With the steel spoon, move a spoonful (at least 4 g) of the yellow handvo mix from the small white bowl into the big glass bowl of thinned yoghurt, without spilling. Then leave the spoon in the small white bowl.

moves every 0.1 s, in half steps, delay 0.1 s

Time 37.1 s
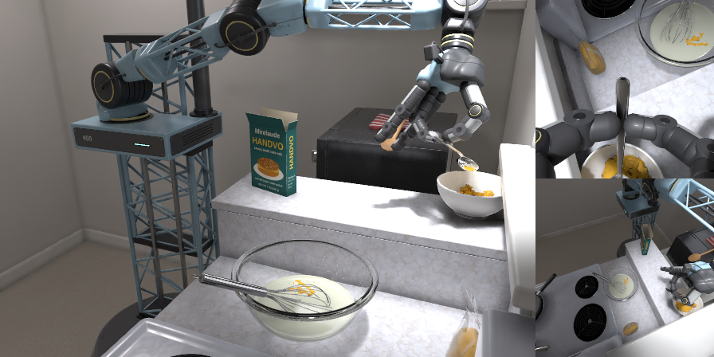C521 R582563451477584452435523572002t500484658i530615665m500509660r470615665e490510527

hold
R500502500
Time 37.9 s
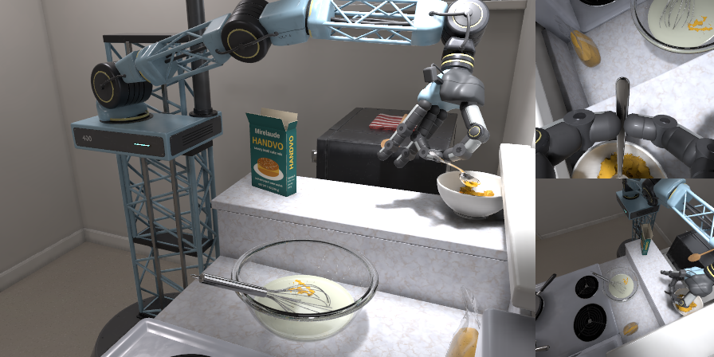C521 R584575452477586455438523575002t500484658i530615665m500509660r470615665e491515526

R506546506504504495500
R503534505504502495500
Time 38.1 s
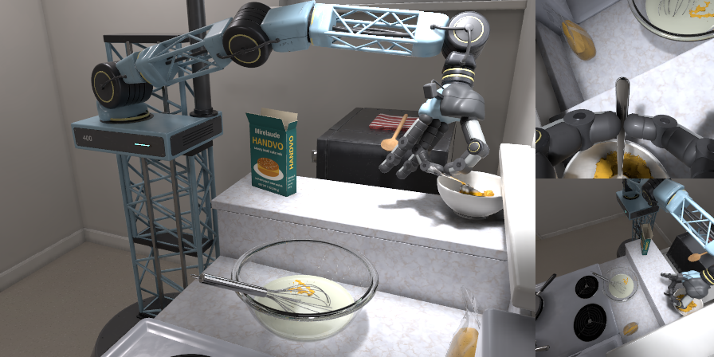C521 R585581453478587456440523576002t500484658i530615665m500509660r470615665e492517525

R503526505505500497500
R501516502505500497500
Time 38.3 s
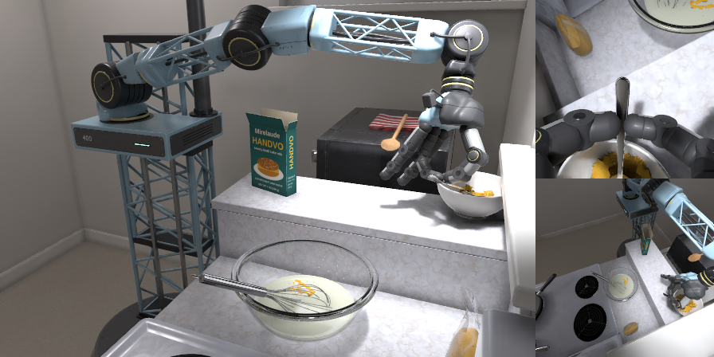C521 R586585454479588458440523577002t500484658i530615665m500509660r470615665e492519525

hold
R500500500
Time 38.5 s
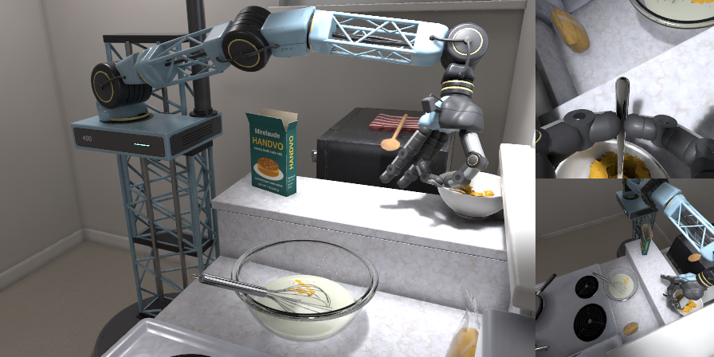C521 R586587454480589459440522577002t500484658i530615665m500509660r470615665e492520524

hold
hold
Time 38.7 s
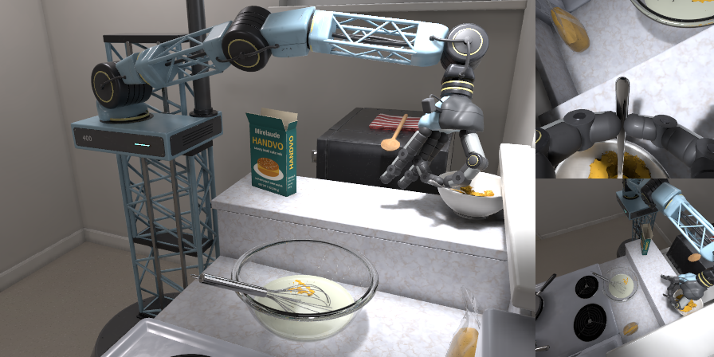C521 R586587454480589459440522577002t500484658i530615665m500509660r470615665e491520524

hold
R498500501
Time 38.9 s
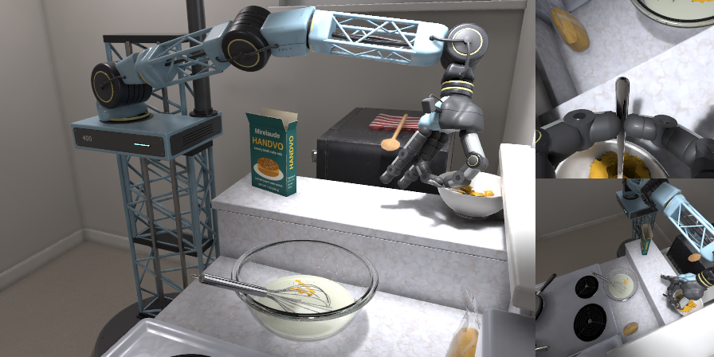C521 R586587454481589459440522577002t500484658i530615665m500509660r470615665e491519524

hold
hold
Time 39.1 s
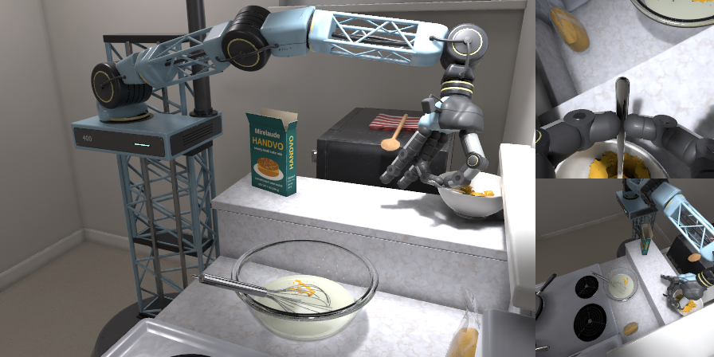C521 R586587454481589459440522577002t500484658i530615665m500509660r470615665e491519524

hold
Rt500502499i500503498m500498499r500503498
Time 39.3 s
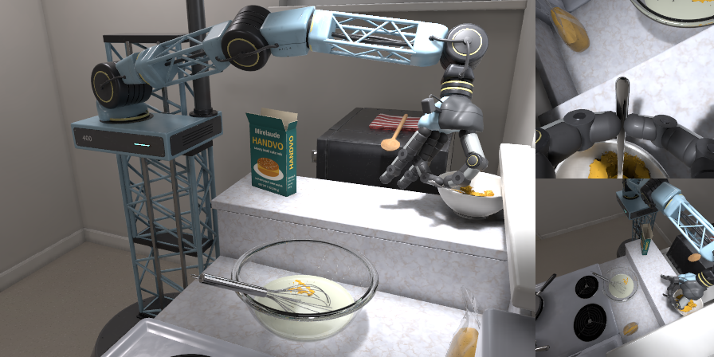C521 R586587454481589459440522577002t500484658i530615665m500509660r470615665e491519524

Rt500500501i500501500m500499500r500501500
Rt500499500m500501500
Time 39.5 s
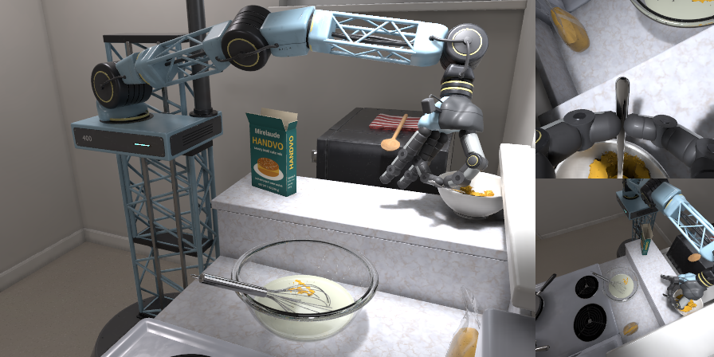C521 R586587454481589459440522577002t500484658i530615665m500509660r470615665e491519524

hold
Rt500498500i500498501m500502500r500498501
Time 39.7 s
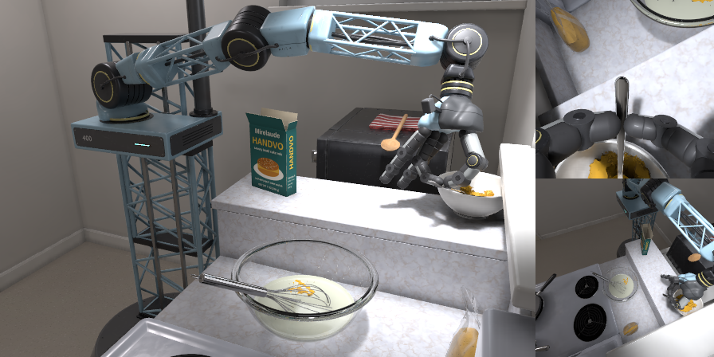C521 R586587454481589459440522577002t500484658i530615665m500509660r470615665e491519524

Rt500498500i500497503m500502500r500497503
Rt500495500i500501500m500507500r500501500
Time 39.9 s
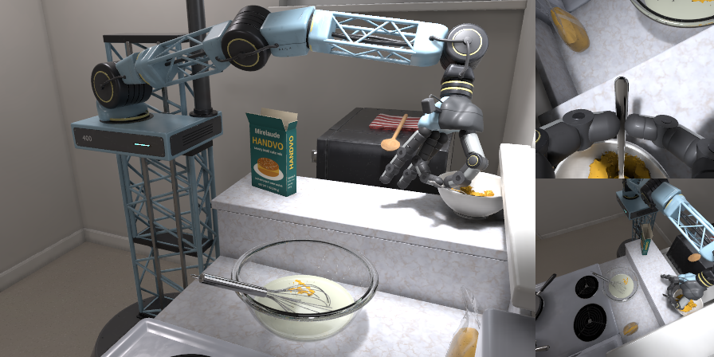C521 R586587454481589459440522577004t500483658i530614666m500510660r470614666e491519524

Rt500492500i500507495m500510500r500507495
Rt500489501i500509493m500513501r500509493
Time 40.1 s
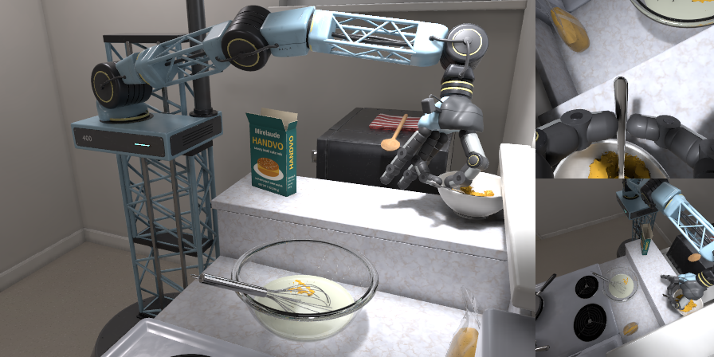C521 R586587454481589459440522577010t500481658i530615666m500514660r470615666e491519524

Rt500492500i500506495m500509500r500506495
Rt500496500i500505495r500505495
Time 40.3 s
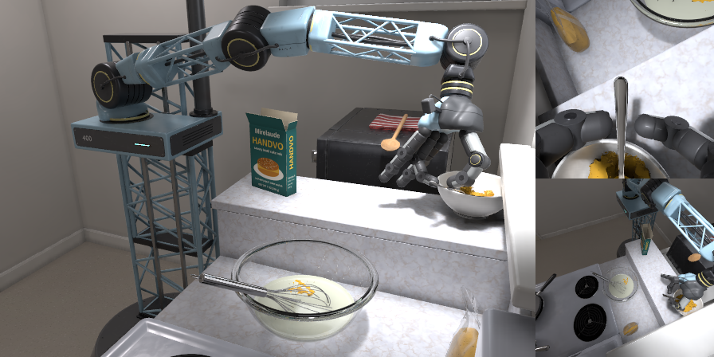C521 R586587454481589459440522577023t500475658i530619662m500521660r470619662e491519524

Ri500504496m500502500r500504496
Ri500504496r500504496
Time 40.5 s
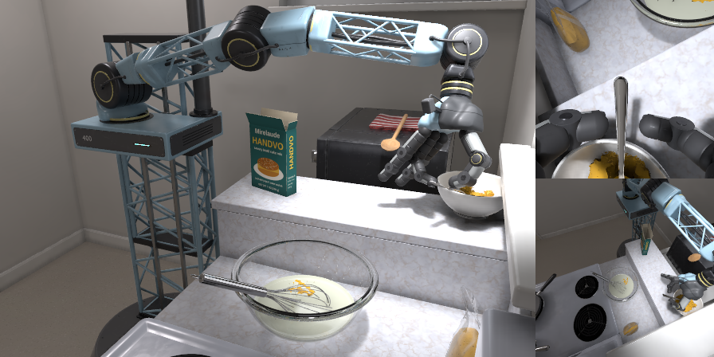C521 R586587454481589459440522577028t500473658i530620661m500524660r470620661e491519524

hold
R497492499
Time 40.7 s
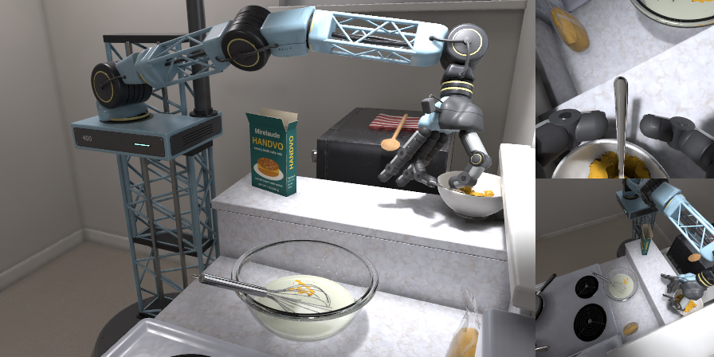C521 R586587454481589459440522577029t500472658i530620661m500524660r470620661e491519524

R494480502
R488464503e484474489
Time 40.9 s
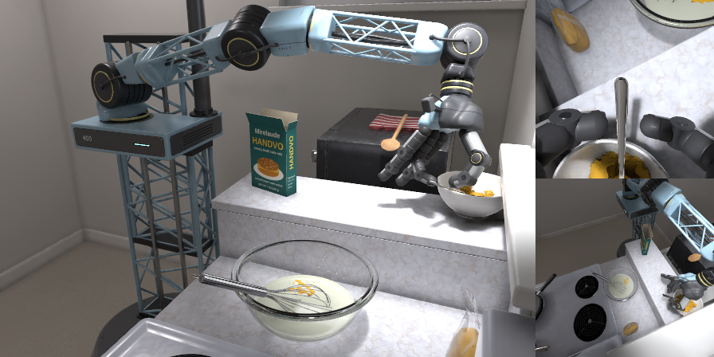C521 R586586454480589459440522577029t500472658i530620661m500524660r470620661e491519524

R481452503501500497500
R469442501505500492500
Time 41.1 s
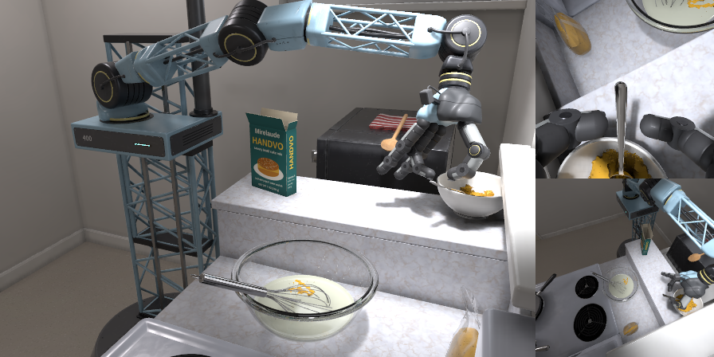C521 R584581454481589459440522577029t500472658i530620661m500524660r470620661e490516523

R456434502509500487500
R446432504510500486500
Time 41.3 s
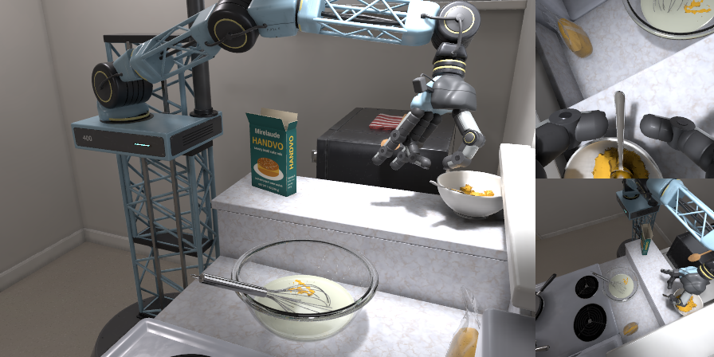C521 R579573454485591461442524578029t500472658i530620661m500524660r470620661e480502518

R441430505512500485500
R444434505514500484500
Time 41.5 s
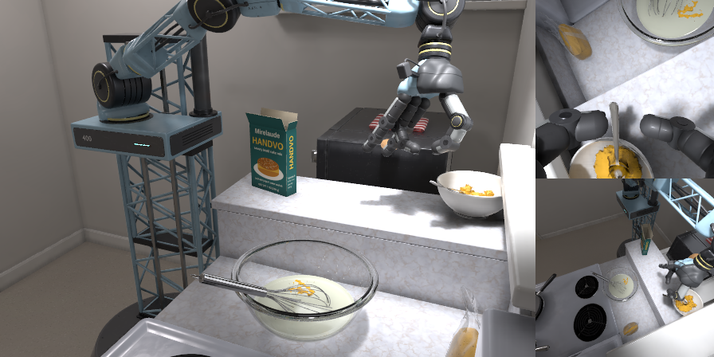C521 R573566455490593464443524578029t500472658i530620661m500524660r470620661e470491515

R457448504510502486500
R472468501506500491500
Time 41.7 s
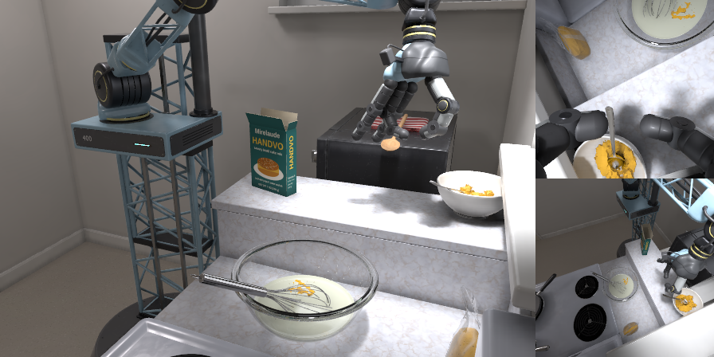C521 R569561456495594467444525579029t500472658i530620661m500524660r470620661e465487514

R489488502505500497500
hold
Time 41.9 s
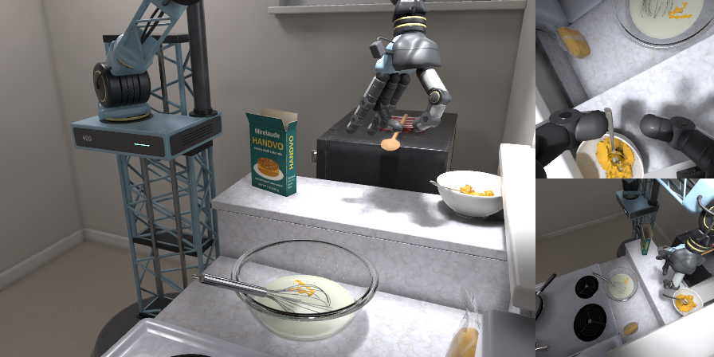C521 R567558456497595468445525579029t500472658i530620661m500524660r470620661e459482513

hold
hold
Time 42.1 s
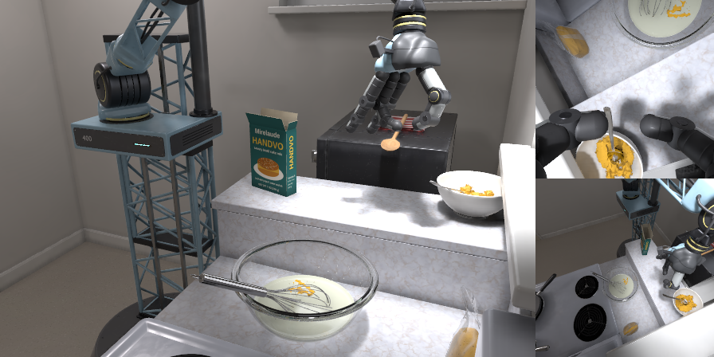C521 R567558456497595469445524580029t500472658i530620661m500524660r470620661e459482513

hold
R499498498
hold
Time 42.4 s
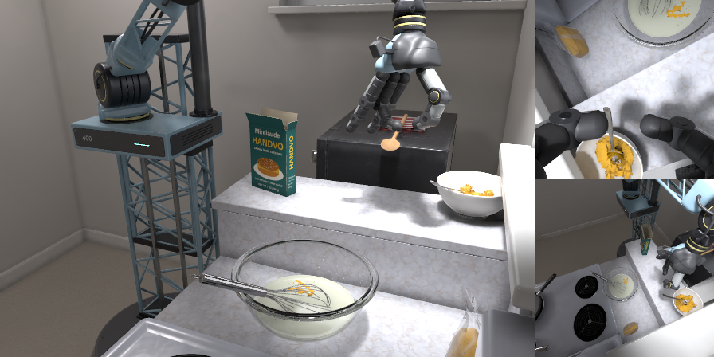C521 R567558456497595469445524580029t500472658i530620661m500524660r470620661e459482513

hold
hold
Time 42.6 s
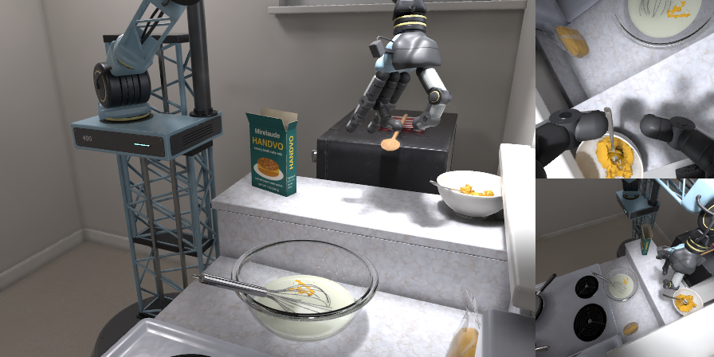C521 R567558456497595469445524580029t500472658i530620661m500524660r470620661e459482513

hold
hold
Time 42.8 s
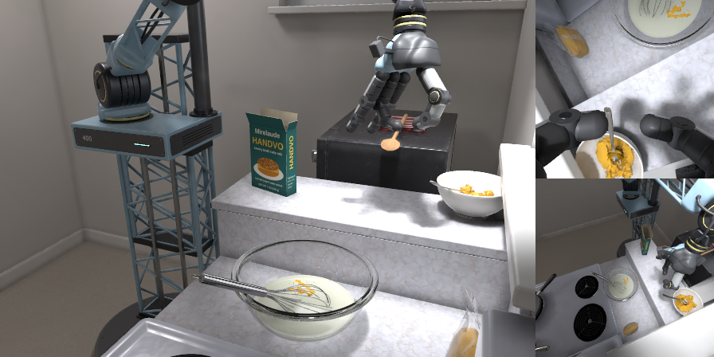C521 R567558456497595469445524580029t500472658i530620661m500524660r470620661e459482513

hold
hold
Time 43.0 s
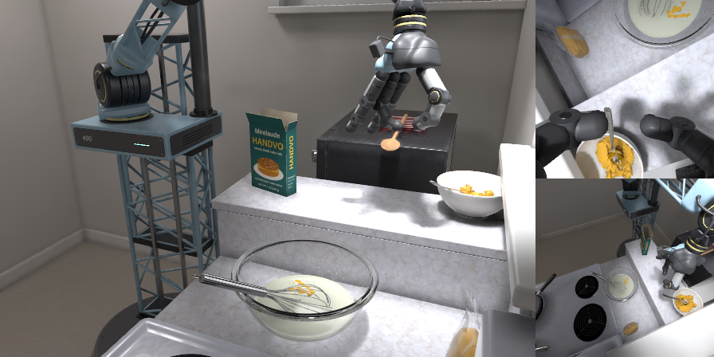C521 R567558456497595469445524580029t500472658i530620661m500524660r470620661e459482513

hold
hold
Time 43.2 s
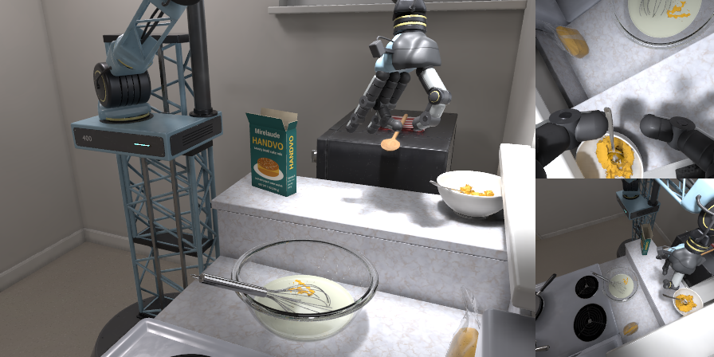C521 R567558456497595469445524580029t500472658i530620661m500524660r470620661e459482513

done
